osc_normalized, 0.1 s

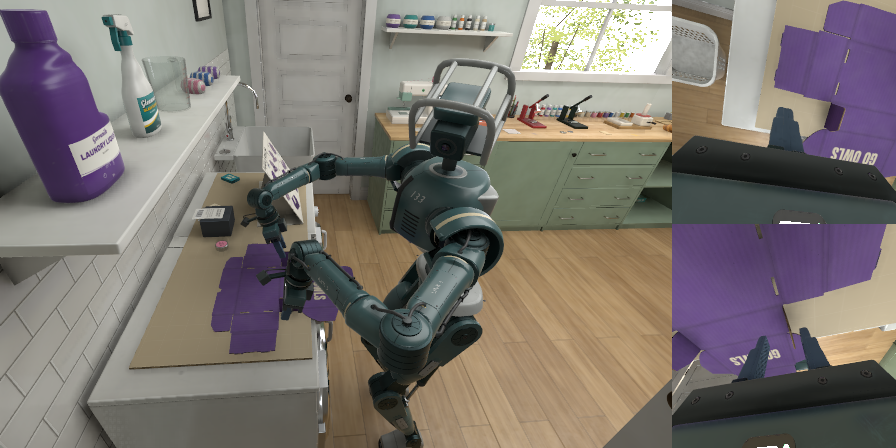R 498 -110 941, -29 1 -96, 2 -100 -1, 43. L 471 213 979, 26 0 -96, 1 -100 1, 0. Base. Camera 415 829 1671, -9 -83 -55, -100 8 4

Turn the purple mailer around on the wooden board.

[-0.018, -0.001, -0.042, 0.001, -0.001, 0.010, 0.93, -0.019, 0.005, 0.001, 0.000, 0.000, 0.000, 1.00, 0.000, 0.000, 0.000]
